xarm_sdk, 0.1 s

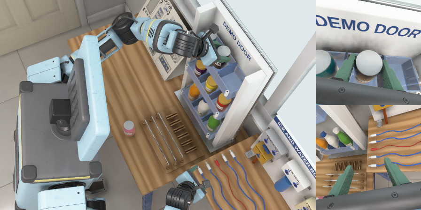R 533 -175 308, 58 47 -66, 47 -86 -21, 65. L 663 189 598, 79 12 -60, 15 -99 -1, 51. Base. Camera 253 -499 1712, 11 42 -90, 98 -18 4
right.set_servo_cartesian([532.6, -175.3, 307.7, -162.8, -46.1, 15.8])
right.set_gripper_position(502)
left.set_servo_cartesian([662.6, 189.4, 598.2, -179.4, -53.2, 8.0])
left.set_gripper_position(398)
base.move(0.0, 0.0, 0.0)

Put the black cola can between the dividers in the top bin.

right.set_servo_cartesian([532.5, -175.5, 307.3, -162.8, -46.1, 15.8])
left.set_servo_cartesian([662.8, 189.8, 583.2, -179.5, -53.0, 8.4])
left.set_gripper_position(321)
base.move(-0.1, 0.1, 0.0)
